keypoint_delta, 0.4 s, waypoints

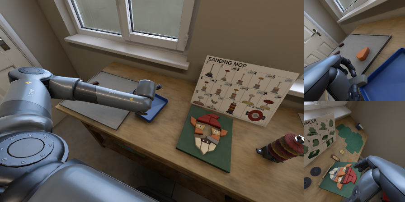R 707 158 108, -24 97 -4, 85 19 -49, 96, tips 17 -13 122, 29 106 123, 6 107 125, -18 107 121. L -89 518 434, 0 100 1, 74 1 -68, 8, tips 17 -28 107, 25 -61 109, 6 -45 64, -14 -43 57. Base. Head 22 48. Camera 1376, 0 74 67, 100 0 0

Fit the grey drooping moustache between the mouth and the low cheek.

R500501500t500500500 L634500438492500502514500499t501496498i500506497m500501501r500501500 B500500500 E500500
